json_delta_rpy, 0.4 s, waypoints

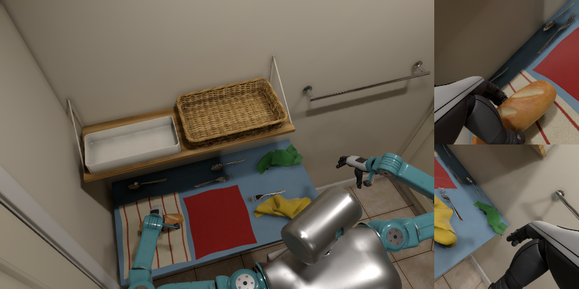R 380 -350 223, 0 0 -100, 98 18 0, 96, tips 15 -12 123, 21 106 124, 4 106 125. L 522 437 84, 0 0 -100, -100 9 0, 54, tips 15 -13 124, 20 -82 126, 4 -82 125. Base. Camera -135 370 1386, 59 -18 -79, -33 -94 -3

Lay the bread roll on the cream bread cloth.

{"left": {"position": {"x": -2.0, "y": 25.8, "z": -16.5}, "rotation": {"roll": 0.0, "pitch": 0.0, "yaw": -0.2}, "grip": 0.41, "thumb": {"thumb_x": 0.3, "thumb_y": -7.3, "thumb_z": -0.6}, "index": {"index_x": 0.2, "index_y": 4.5, "index_z": -0.2}, "middle": {"middle_x": 0.1, "middle_y": 2.8, "middle_z": -0.5}}}
